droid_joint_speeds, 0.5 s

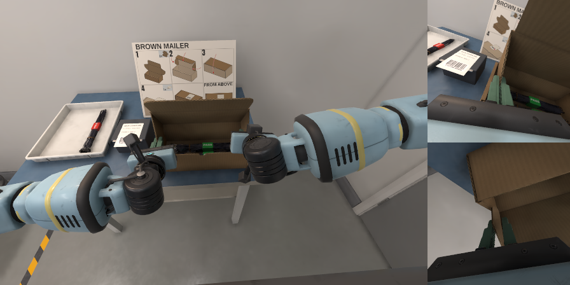R joints 122 31 -116 121 -159 81 114, 568 -128 139, 86 -4 -51, 8 100 5, 16. L joints 89 37 -91 121 -9 -89 97, 564 140 124, 94 7 -32, 10 -99 7, 2. Torso joints 404. Base. Camera 193 -5 526, 66 -4 -75, -6 -100 0

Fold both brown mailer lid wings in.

[0.22, 0.06, 0.05, 0.38, 0.25, 0.14, -0.19, 0.75, 0.00, 0.00, 0.00, 0.00, 0.00, 0.00, 0.00, 1.00, -0.001, 0.000, 0.000, 0.000]
